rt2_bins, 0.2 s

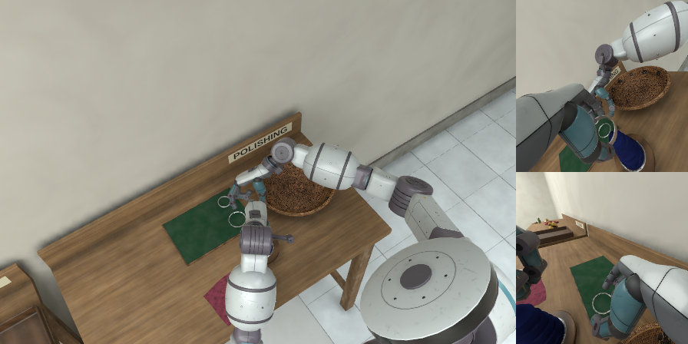R 773 -81 84, -38 44 -82, 76 65 -1, 39, tips 22 18 148, 21 100 152, 9 54 93. L 639 -36 186, 15 -9 -98, -84 51 -18, 63, tips 22 -15 153, 30 -98 155, 5 -99 154. Base. Camera -5 421 1619, 46 -34 -82, -63 -78 -4

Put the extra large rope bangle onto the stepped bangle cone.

0 153 131 119 129 127 152 168 128 126 128 128 129 126 128 128 128 128 128 128 128 128 128 153 128 128 128 128 128 128 128 128 128 128 128 128
